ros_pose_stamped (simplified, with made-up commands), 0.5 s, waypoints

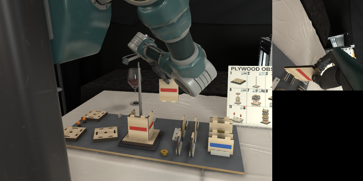R 616 -92 247, 0 -51 -86, 100 -4 3, 1, tips 15 37 124, 24 53 126, 6 55 125, -10 43 56, -22 42 51. Base. Camera -337 -289 498, 90 33 -29, 33 -94 -5
pose: {position: {x: 0.6159, y: -0.0917, z: 0.2471}, orientation: {x: 0.698, y: 0.666, z: -0.179, w: 0.191}}
gripper: {position: 0.0014}
thumb: {thumb_x: 0.0147, thumb_y: 0.0375, thumb_z: 0.1245}
index: {index_x: 0.0239, index_y: 0.0529, index_z: 0.1261}
middle: {middle_x: 0.0062, middle_y: 0.0548, middle_z: 0.1251}
ring: {ring_x: -0.0104, ring_y: 0.0431, ring_z: 0.0558}
little: {little_x: -0.0218, little_y: 0.0416, little_z: 0.0512}
base: {forward: 0.0000, left: 0.0000, turn_left: 0.000}

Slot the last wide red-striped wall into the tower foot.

pose: {position: {x: 0.5603, y: -0.0052, z: 0.2708}, orientation: {x: 0.708, y: 0.657, z: -0.170, w: 0.198}}
gripper: {position: 0.0000}
thumb: {thumb_x: 0.0174, thumb_y: 0.0503, thumb_z: 0.1204}
index: {index_x: 0.0220, index_y: 0.0452, index_z: 0.1233}
middle: {middle_x: 0.0063, middle_y: 0.0501, middle_z: 0.1225}
ring: {ring_x: -0.0102, ring_y: 0.0426, ring_z: 0.0559}
little: {little_x: -0.0214, little_y: 0.0416, little_z: 0.0512}
base: {forward: 0.0000, left: 0.0001, turn_left: 0.000}
